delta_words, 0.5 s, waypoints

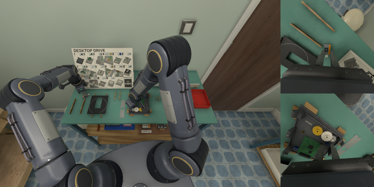R -48 694 396, -16 97 20, -76 1 -65, 22. L -410 685 488, 0 100 0, -57 0 82, 19. Base. Head -15 54. Camera 724, 0 82 58, 100 0 0

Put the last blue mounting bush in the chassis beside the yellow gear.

R right 33 up 53 away 27 tipnear 2 ccw 1 tipright 1 L right 0 B500500500
